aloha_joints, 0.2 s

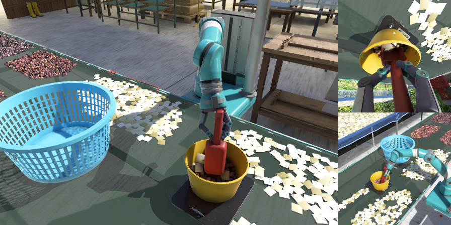R joints -28 37 60 -7 69 -124, 536 302 158, 28 35 -89, -65 76 10, 11, tips 0 -13 121, 10 10 122, -10 15 122. Torso joints 507. Camera 1053 546 608, -65 -52 -55, -62 79 -2
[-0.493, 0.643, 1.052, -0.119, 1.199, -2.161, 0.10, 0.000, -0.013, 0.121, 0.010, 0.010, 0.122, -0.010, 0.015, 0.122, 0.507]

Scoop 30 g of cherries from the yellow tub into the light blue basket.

[-0.506, 0.784, 0.728, -0.290, 1.548, -2.043, 0.00, 0.000, 0.014, 0.104, 0.010, -0.005, 0.115, -0.010, -0.012, 0.108, 0.506]
